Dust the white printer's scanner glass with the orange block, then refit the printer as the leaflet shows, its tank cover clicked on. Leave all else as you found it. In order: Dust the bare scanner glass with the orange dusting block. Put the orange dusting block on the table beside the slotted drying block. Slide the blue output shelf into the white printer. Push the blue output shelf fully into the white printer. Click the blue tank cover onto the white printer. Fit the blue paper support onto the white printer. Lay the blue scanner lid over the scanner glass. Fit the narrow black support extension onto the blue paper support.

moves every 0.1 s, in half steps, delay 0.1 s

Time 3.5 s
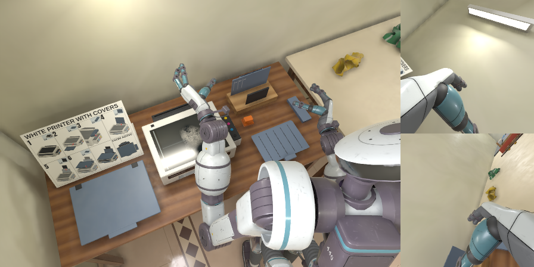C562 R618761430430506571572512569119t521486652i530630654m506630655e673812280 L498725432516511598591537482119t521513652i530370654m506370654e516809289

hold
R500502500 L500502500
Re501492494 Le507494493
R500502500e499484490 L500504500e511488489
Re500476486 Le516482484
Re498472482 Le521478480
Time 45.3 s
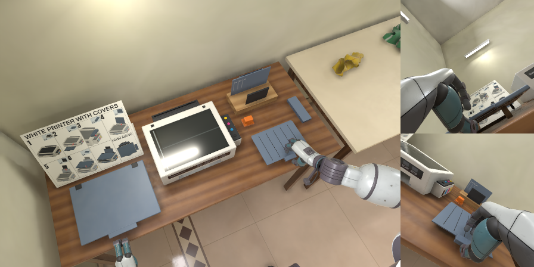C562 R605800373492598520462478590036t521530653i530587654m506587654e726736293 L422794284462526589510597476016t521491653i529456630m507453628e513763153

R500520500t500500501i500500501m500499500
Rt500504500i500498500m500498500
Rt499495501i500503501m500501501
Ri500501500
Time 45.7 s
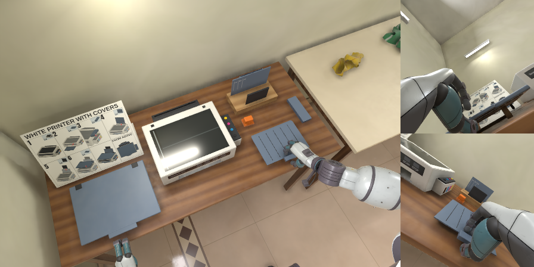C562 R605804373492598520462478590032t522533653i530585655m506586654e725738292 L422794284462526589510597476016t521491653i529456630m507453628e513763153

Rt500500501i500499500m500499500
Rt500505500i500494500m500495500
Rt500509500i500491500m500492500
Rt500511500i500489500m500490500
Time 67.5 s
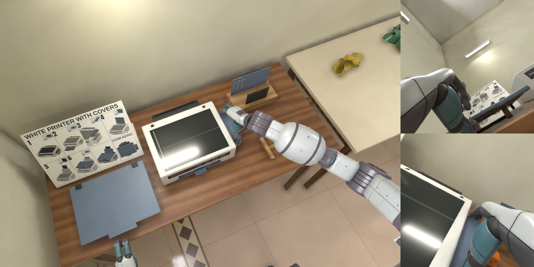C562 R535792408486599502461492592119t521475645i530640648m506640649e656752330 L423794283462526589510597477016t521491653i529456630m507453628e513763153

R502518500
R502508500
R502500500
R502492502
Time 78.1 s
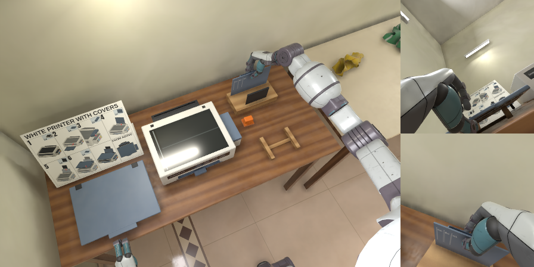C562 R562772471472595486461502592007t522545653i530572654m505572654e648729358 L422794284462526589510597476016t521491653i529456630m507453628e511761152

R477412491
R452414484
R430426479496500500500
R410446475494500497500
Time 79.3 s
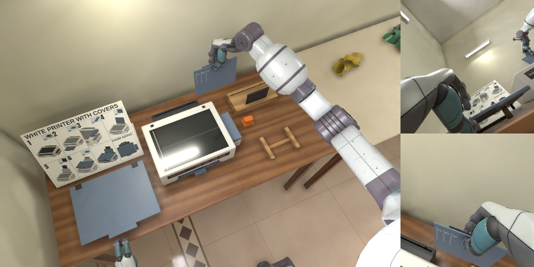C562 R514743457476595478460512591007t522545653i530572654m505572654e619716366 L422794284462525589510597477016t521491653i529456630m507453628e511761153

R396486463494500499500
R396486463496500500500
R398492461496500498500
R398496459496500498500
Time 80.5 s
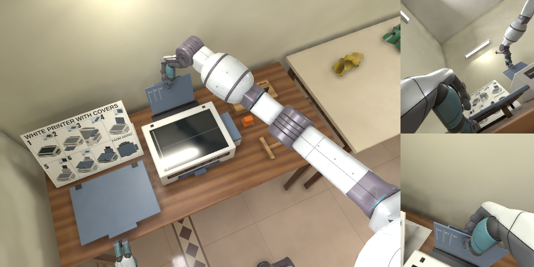C562 R465746437480593469461521590007t522545653i530572654m505572654e576703359 L422794284462526589510597476016t521491653i529456630m507453628e511761152

hold
hold
hold
R504506497502502500500
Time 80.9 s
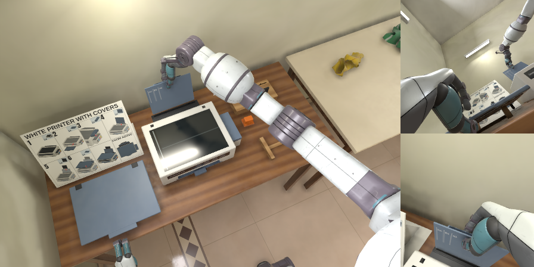C562 R465745437480593469461521590007t522545653i530572654m505572654e577703359 L422794284462526589510597476016t521491653i529456630m507453628e511761152

R505514493504504499500
R505520491
R501516492
R502516496
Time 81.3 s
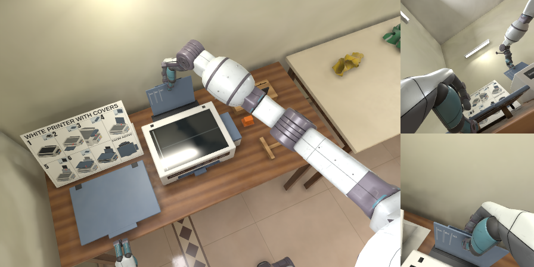C562 R466748436480594472462519591007t522545653i530572654m505572654e578707358 L422794284462526589510597476016t521491653i529456630m507453628e511761152

R502518496e508504501
R502512498
hold
hold
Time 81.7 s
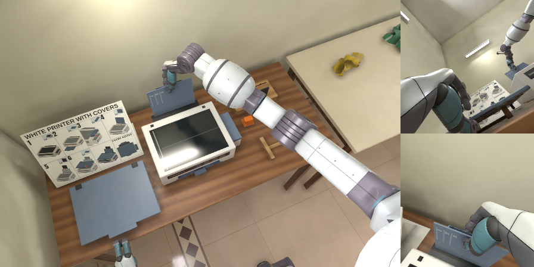C562 R466751435480594472462519591007t522545653i530572654m505572654e580708358 L422794284462526589510597476016t521491653i529456630m507453628e511761152

hold
hold
R500522498498500500500
R503546494
R503556494496500500500
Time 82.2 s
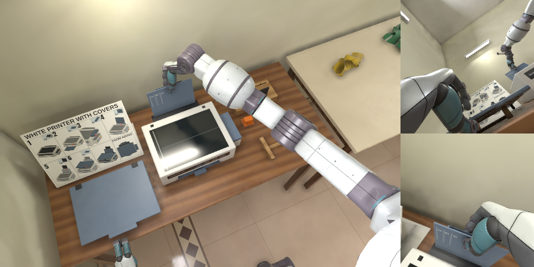C562 R466754435480594471462520590007t522545653i530572654m505572654e579708358 L422794284462526589510597477016t521491653i529456630m507453628e511761152

R500544498496500500500
R500522500
hold
R500500498
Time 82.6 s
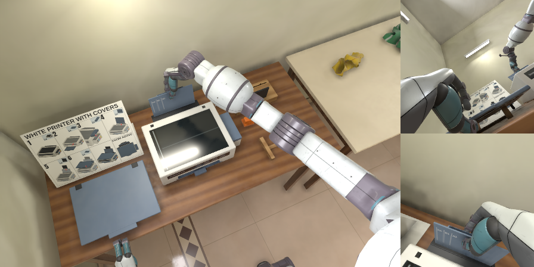C562 R466762434480593469462522590006t522545653i530572654m505572654e578711356 L422794284462526589510597476016t521491653i529456630m507453628e511761152

hold
Rt501509497i499493498m501496498
R500502500t500503499i500498499m500499499
Rt500499500i500501500m500501500
hold
Ri500501500m500501500
Rt500499500i500501500m500501500
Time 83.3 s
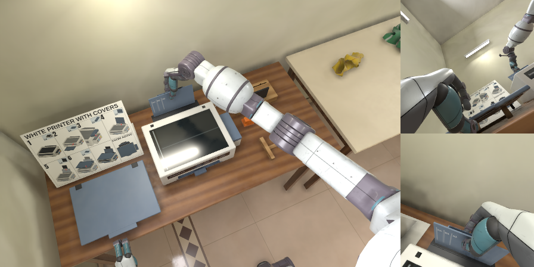C562 R467762434480593469462522590010t522543653i530573654m506573654e578711356 L422794284462526589510597476016t521491653i529456630m507453628e511761152

Rt500497500i500503500m500503500
Rt500492500i500508500m500507500
Rt500492500m500507500
Ri500505500
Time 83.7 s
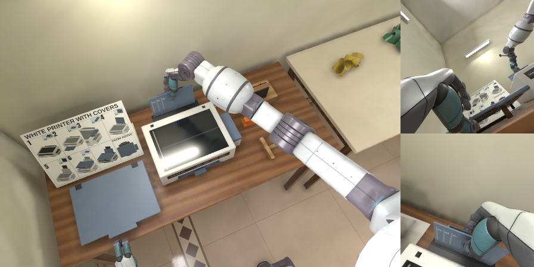C562 R466762434480593469463522590019t521538653i530578654m506578654e578711356 L422794284462526589510597476016t521491653i529456630m507453628e511761152

hold
hold
R500494502
R497474506
R495448509
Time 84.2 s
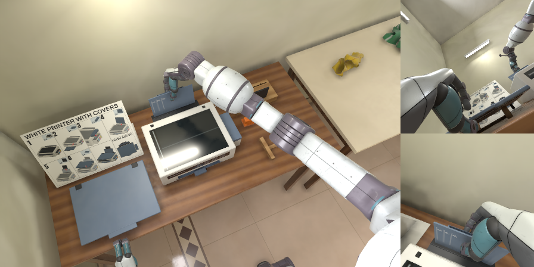C562 R467762434480593469463522590026t521535653i530581654m506581654e578711356 L422794284462526589510597476016t521491653i529456630m507453628e511761152

R498422514
R508412519502500500500
R536420523504500502500
R565436526506500503500
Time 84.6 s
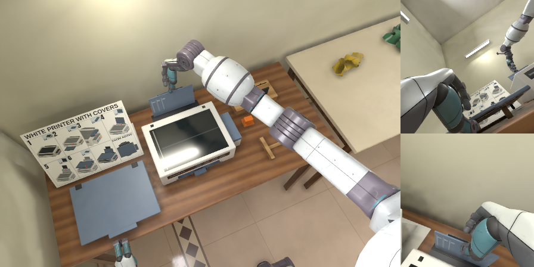C562 R466748437480593469463522590026t521535653i530581654m506581654e578705358 L422794284462525589510597477016t521491653i529456630m507453628e511761152

R594464526506500503500e591530529
R606482523506500503500e604538525
R612502520504500502500
R613514516504500502500
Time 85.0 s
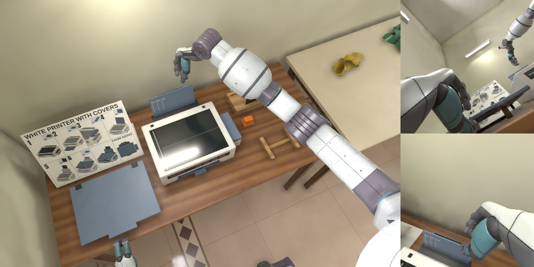C562 R483738442478594474462516591026t521535653i530581654m506581654e595709364 L422794284462526589510597476016t521491653i529456630m507453628e511761152

R611520516504500502500
R611524514504498502500
R609530513504498502500
R609532513504500502500
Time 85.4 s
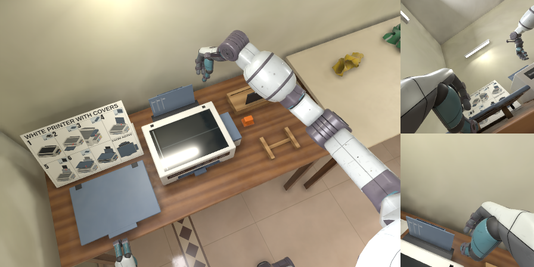C562 R506742445477595478462512592026t521535653i530581654m506581654e616720364 L422794284462526589510597476016t521491653i529456630m507453628e511761152

R607534511504500502500e598530488
R605536511504500502500
R605540511504500502500
R605540511504498500500
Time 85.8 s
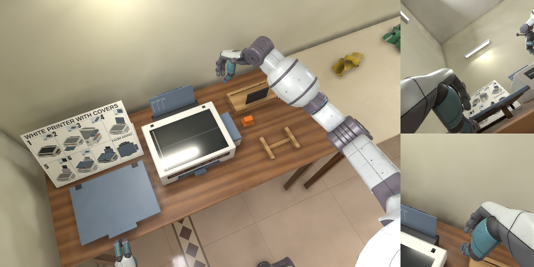C562 R528749448475595481462508592026t521535653i530581654m506581654e636727361 L422794284462526589510597476016t521491653i529456630m507453628e511761152

R603540511504498500500
R604542509504500502500
R602546509504500502500
R600548508506500503500
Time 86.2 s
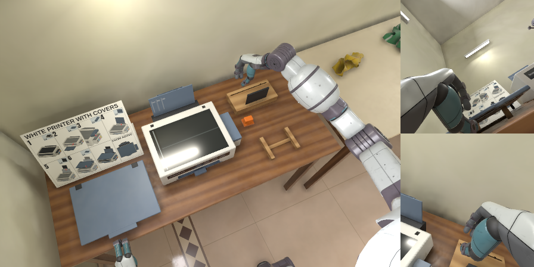C562 R550757450474595484461505592026t521535653i530581654m506581654e654731355 L422794284462526589510597476016t521491653i529456630m507453628e511761152

R592550509
R578552508504500502500
R548550504
R522546503
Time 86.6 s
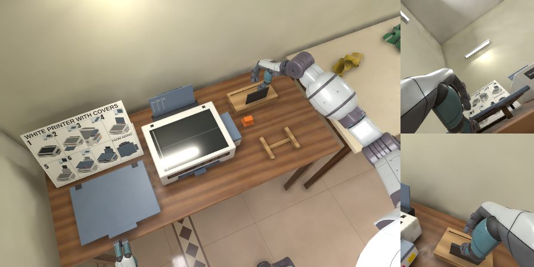C562 R568768451472595487461501592026t521535653i530581654m506582654e668734348 L422794284462526589510597476016t521491653i529456630m507453628e511761152

R502528500
hold
hold
hold
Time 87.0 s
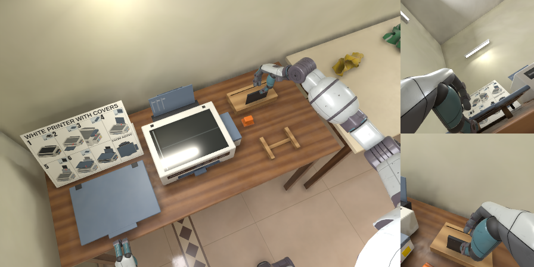C562 R571774452471595487461501592026t521535653i530581654m506581654e670736346 L422794284462526589510597476016t521491653i529456630m507453628e511761152

R500520502498500498500t500501500i500499500m500499500e498496504 L498504514
R500538504496498498500 L497508528502498500500
R500548504t500504500i500498500 L489508539
R500546502t500501500i500499500 L485506538
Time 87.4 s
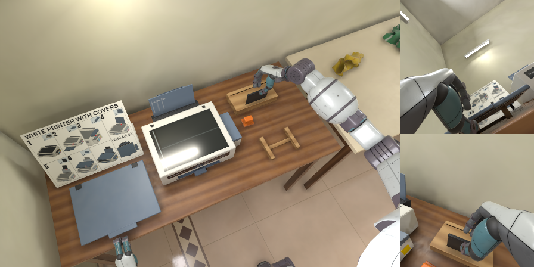C562 R571777452473595486460502592025t521535653i530581654m506581654e669736347 L422794286462525589510597477016t521491653i529456630m507453628e511763155

R502542500t500503500i500497500m500497500 L483500538
R500534500t500503499m500498499 L485500536
R500524500t500500501i500499500m500499500 L486500535
Rt500499500 L486500533
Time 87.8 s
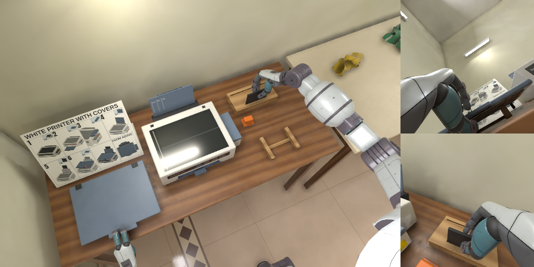C562 R571786452473595485460503592020t522538653i530578654m506579654e667738345 L419795294462525589510597478016t521491653i529456630m507453628e508766162

R500500500t500504499i500497499m500499500 L492500519
Rt500501500i500499500m500500501 L497500506
Rt500502500m501500500
Rt500506499i500497499m500499499
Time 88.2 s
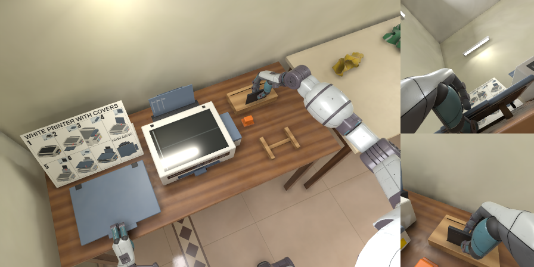C562 R571787452473595485460503592017t522540652i530576654m506578654e667738345 L417795299462525589510597477016t521491653i529456630m507453628e506767165

Rt500499500i500501500m500499500
hold
Lt500491500
Lt500473500
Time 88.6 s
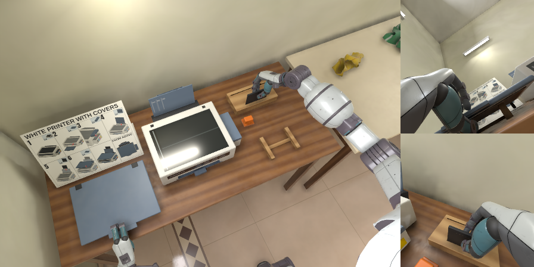C562 R571787452473595486460502592016t521541653i530577654m506578654e667738345 L417795299462525589510597477016t521491653i529456630m507453628e506767165

Lt499469499
Lt502470498i500501499
Lt506470497i501506496
Lt507470497i501510493m500502498
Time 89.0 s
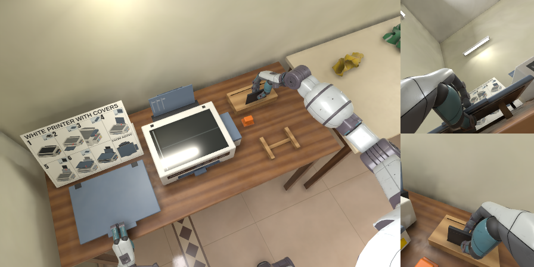C562 R571787452473595486460502592018t521539653i530578654m506578654e667738345 L417795299462525589510597477006t521479655i529452633m507452628e506767165

Lm501504497
Lt503469495i501511491m501506495
Lt500466494i499512489m501508494
Lt497466493i498512488m501510492
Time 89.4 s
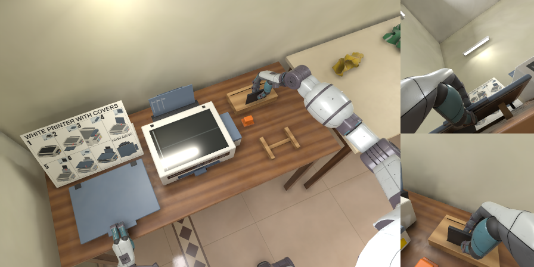C562 R571787452473595486460502592018t521539653i530578654m506578654e667738345 L417795299462525589510597477006t523478656i530452634m508451629e506767165

hold
Lt499466493i499507494m500503498
Lt496465493i499510491m500503497
Rt500502500i500498500m500496500 Lt494465492i500512488m499504496
Rt500503500i500496500m500495500 Lt492465492m499506495
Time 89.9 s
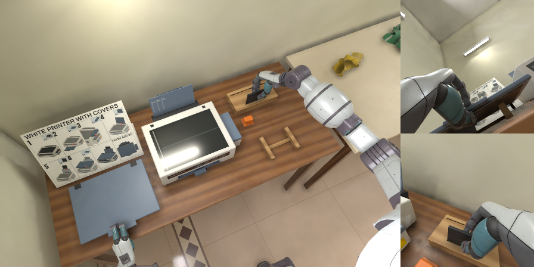C562 R571787452473595486460502592018t521539653i530578654m506578654e667738345 L417795299462524589510597478006t522478656i529451634m508451629e506767165

Rm500495500 Lt491464492i501512488m499508494
Rt500503501i500496501m500495500 Lm501510494
Rt500503501i500496501m500495500
Rt500504500i500495500m500495500
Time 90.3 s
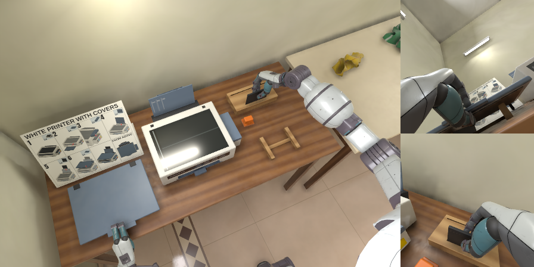C562 R571787452473595486460502592011t522542653i530574655m506572655e667738345 L417795299462525589510597478006t518478656i530452632m507452628e506767165

Rt500506500i500493500m500495500
Rt500506500i500493500m500495500
R500486500t500503500m500499500 L500492500502500502500
R500460500t500505498i500497498m500498499 L500478500507500505500
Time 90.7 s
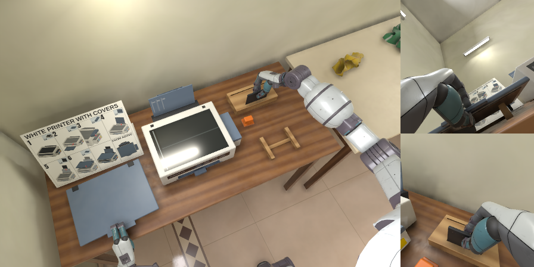C562 R571787452473595486460502592001t522546654i530567656m506567655e667738345 L417795299462524589510597478006t516479656i530452631m507452629e506767165

R494430501t501510495i499494496m500496497 L500458504511500505500
R486408500t501515495i499492496m500495497 L497440508511500505500
R472400499498500500500 L495426511
R458398499496500498500m501495498 L492420513506500503500
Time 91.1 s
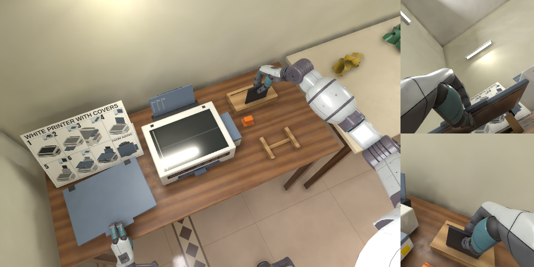C562 R570775452473595486460502592000t521547653i529566654m505566654e668735347 L417787300461518590507598484006t515480656i530454630m507452629e506767166

R441404501492500497500i500491497 L494418515
R425414505490500497500i500490496 L492418515
R412426509491500495500 L492426513
R406434511491500495500 L495438511504500502500
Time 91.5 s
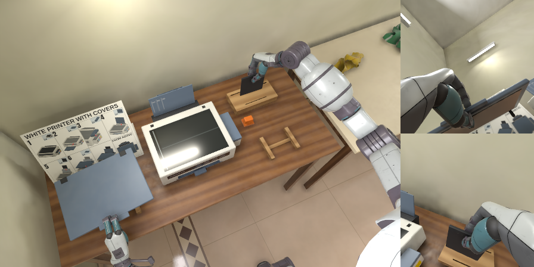C562 R559755452474595482460507592000t521548653i530567655m506566655e659729356 L416770303461517591507599485006t515480656i530454630m507452629e504765163

R404436512491500495500 L497458508
R402440512491500495500
R400442510491500495500 L500494500
R399446506490500497500
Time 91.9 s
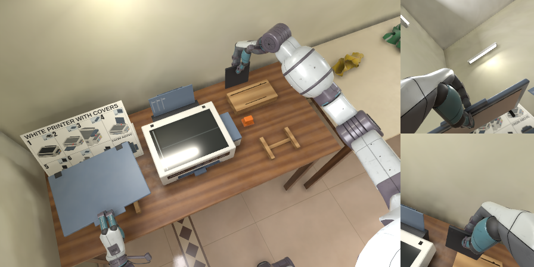C562 R539742455478594475461515591000t521548653i530566655m506566655e638719365 L415761304461516591506599485006t515480656i530454630m507452629e503764162

R395452501492500497500
R394458497494500497500e401442516 L500498498504500502500
R390466491496500498500e404444510
R389472484496500498500
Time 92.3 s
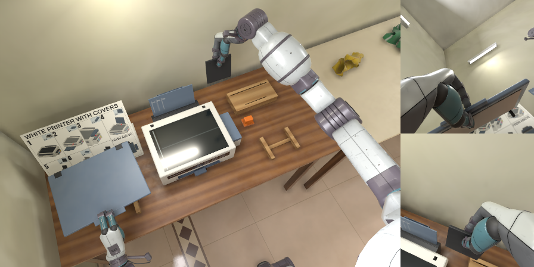C562 R517732455480593468461522589000t521548653i530566655m506566655e617708370 L415761304461515591506599486006t515480656i530454630m507452629e503765163

R388482480
R388488476
R391494472
R389498470500500500500
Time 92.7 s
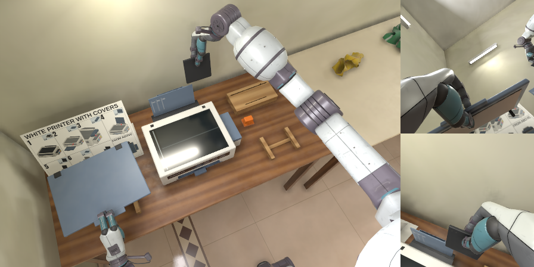C562 R494727451481592466461525589000t521548653i530566655m506566655e596697369 L415761304461515591506599486006t515480656i530454630m507452629e503765163

R389498468
R389498468
R409510471i500492497m500494497e429454473
R444526477e467478488
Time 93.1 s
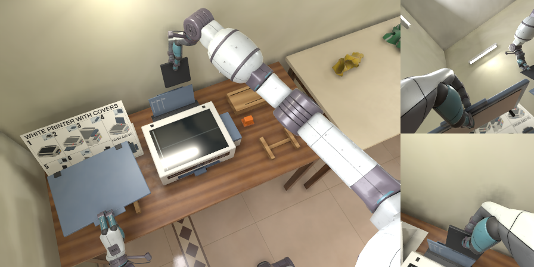C562 R471727445482592466461525589000t521548653i530566655m506566655e575687363 L415761304461515591506599486006t515480656i530454630m507453629e503765163

R481530488e496502498 L502498500
R498518498e506510501
Re506504501
hold
